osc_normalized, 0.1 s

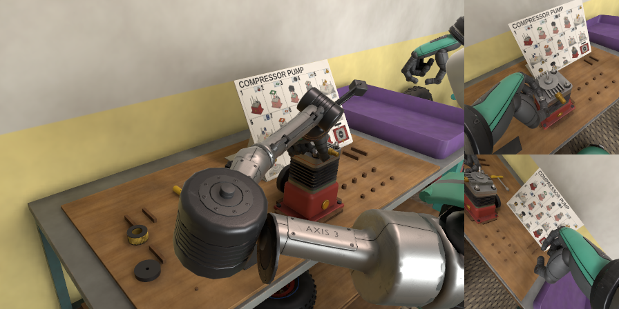R 417 -343 285, 1 0 -100, 93 37 1, 5, tips 17 32 106, 18 62 108, 7 43 74, -10 40 66, -21 39 59. L 447 30 180, -7 -42 -90, -98 20 -2, 3, tips 20 -34 108, 19 -58 108, 6 -45 62, -10 -43 56, -22 -42 51. Base. Camera -26 659 578, 69 -56 -46, -63 -78 1

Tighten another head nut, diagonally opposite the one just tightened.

[0.000, 0.000, 0.000, 0.000, 0.000, 0.000, 0.88, 0.000, 0.000, 0.000, 0.000, 0.000, 0.000, 0.000, 0.000, 0.000, 0.000, 0.000, 0.000, 0.000, 0.000, 0.000, 0.000, 0.000, 0.000, -0.002, 0.002, -0.032, 1.00, 0.000, 0.000, 0.000, 0.000, 0.000, 0.000, 0.000, 0.000, 0.000, 0.000, 0.000, 0.000, 0.000, 0.000, 0.000, 0.000, 0.000, 0.000]
